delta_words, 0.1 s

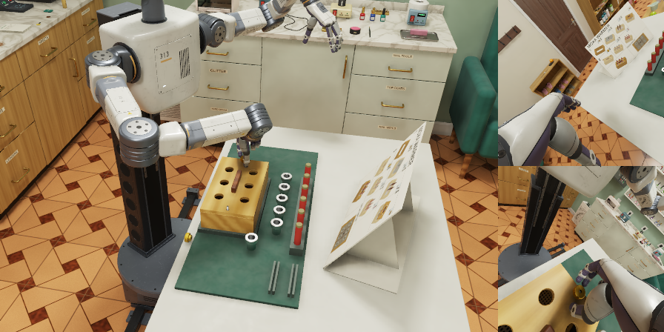R 0 846 1226, 0 100 0, -16 0 99, 38, tips 15 20 124, 24 74 125, 6 74 125, -10 40 66, -22 39 59. L 254 617 1590, 0 100 0, -78 0 62, 96, tips 15 12 123, 21 -106 124, 4 -106 125, -13 -107 122, -28 -104 102. Base. Camera 1810, 1 58 81, 100 -2 0

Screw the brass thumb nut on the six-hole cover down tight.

R right 1 away 1 ccw 15 close 1t500500500i500501500m500501500r500500500l500500500 L right 0
